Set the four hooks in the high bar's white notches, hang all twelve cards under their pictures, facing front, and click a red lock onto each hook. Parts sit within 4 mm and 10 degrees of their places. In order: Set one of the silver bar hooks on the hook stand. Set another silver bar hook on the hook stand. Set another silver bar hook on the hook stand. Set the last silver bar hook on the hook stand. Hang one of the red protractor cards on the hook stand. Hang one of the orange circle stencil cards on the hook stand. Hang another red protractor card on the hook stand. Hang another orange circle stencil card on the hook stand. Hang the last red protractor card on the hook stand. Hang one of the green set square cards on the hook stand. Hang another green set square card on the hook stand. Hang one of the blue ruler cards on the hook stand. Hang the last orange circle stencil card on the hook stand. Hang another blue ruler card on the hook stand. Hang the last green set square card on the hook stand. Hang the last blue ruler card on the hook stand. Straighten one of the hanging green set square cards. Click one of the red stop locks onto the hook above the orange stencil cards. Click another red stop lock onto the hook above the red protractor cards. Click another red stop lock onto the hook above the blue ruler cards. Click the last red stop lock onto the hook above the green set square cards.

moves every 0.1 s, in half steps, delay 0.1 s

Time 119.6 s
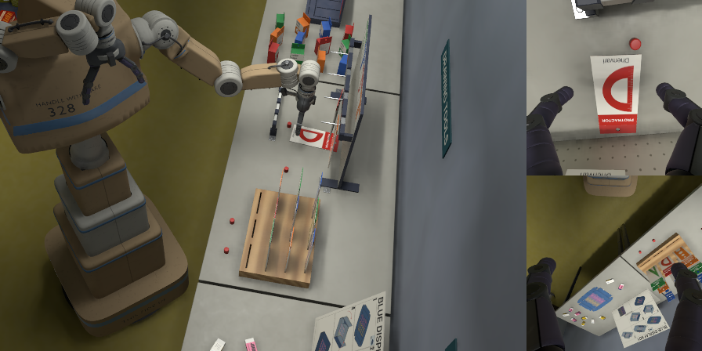C555 R423784513505600492584500554126t500426646i500574647e364746506 L559912603500600499523500597094t500556646i500445647e492858598

hold
L498504502
L498516502
L498534504
L498548504
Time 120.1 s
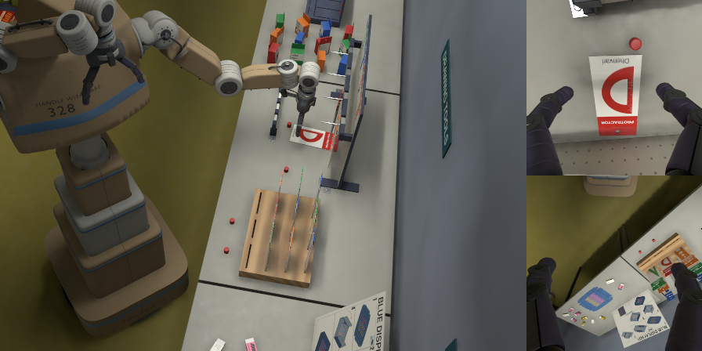C555 R423784513505600492584500554126t500426646i500574647e364746506 L560914603500600499523500597094t500556646i500445647e492857598

L498550504502500500500
L498546502
L498536502
L498528502
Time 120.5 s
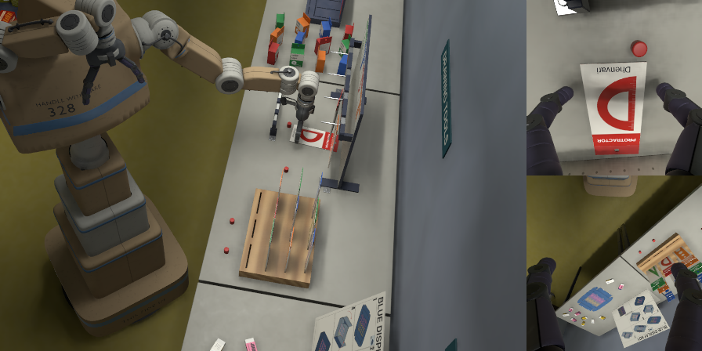C555 R423784513505600492584500554126t500426646i500574647e364746506 L560925603499600500523500597094t500556646i500445647e493856600

L496516501
L496508499
hold
hold
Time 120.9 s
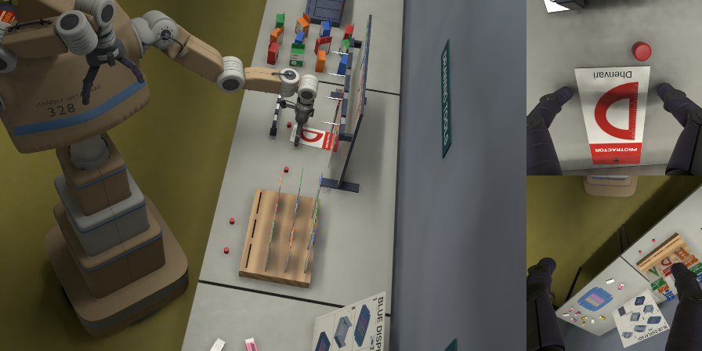C555 R423784513505600492584500554126t500426646i500574647e364746506 L560928603500600500523500597094t500556646i500445646e494855601

L496500499
Lt500493500i500506500
Li500511500
hold
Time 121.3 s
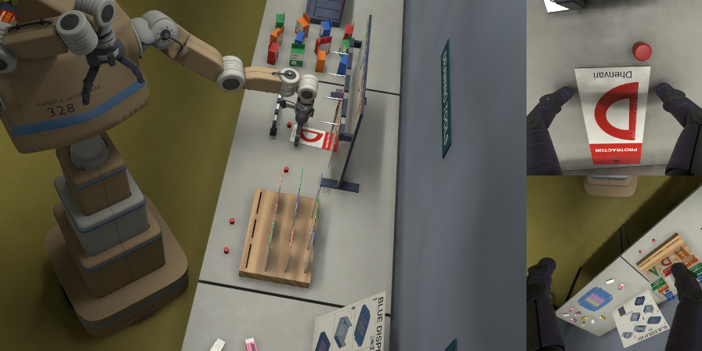C555 R423784513505600492584500554126t500426646i500574647e364746506 L560929603500600500523501597091t500553646i500445646e494855601

Li500506500
Li500506501
Li500506501
Lt500498501
Lt500497500
Lt500497500
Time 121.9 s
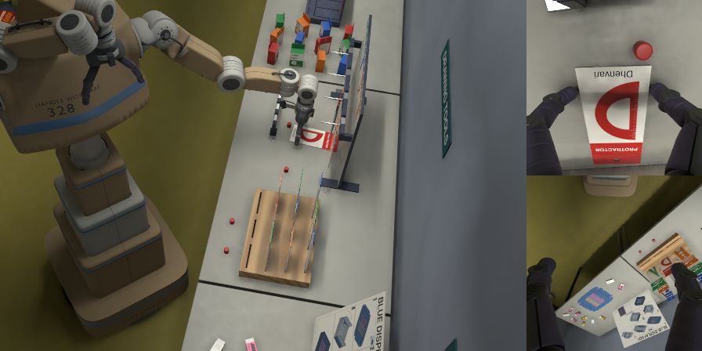C555 R423784513505600492584500554126t500426646i500574647e364746506 L560929603500600500523500597081t500548646i500451646e494855601

Lt500497500
Lt500501500i500502500
Lt500499500i500507500
Lt500495500i500513500
Lt500492500i500517500
L494500499t500494500i500513500
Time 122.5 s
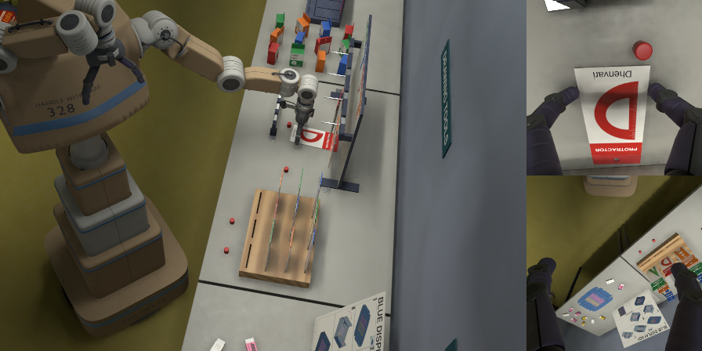C555 R423784513505600492584500554126t500426646i500574647e364746506 L560929603500600500523500597075t500545646i500453646e494855601

L491500491500502500500i500510500
L486500482500506500500t500494500i500510500
L480500469500510500500t500494500
L477500459502510500500
